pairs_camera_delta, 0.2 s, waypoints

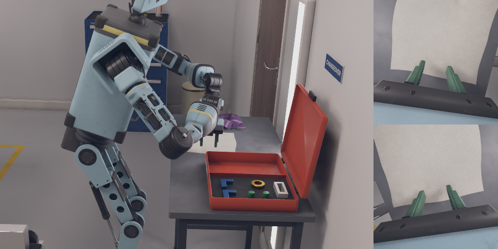R 94 81 2150, -3 79 62, 100 7 -4, 50. L 107 4 2326, -6 100 7, -100 -7 5, 50. Base. Camera 887, 4 -93 -36

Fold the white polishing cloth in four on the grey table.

R: position x=+0 y=+20 z=+7 rotation rx=+0.0 ry=+0.0 rz=-0.1 | L: position x=+1 y=+19 z=+9 rotation rx=+0.0 ry=+0.0 rz=-0.3 | base forward=+0 left=+0 turn_left=+0.0
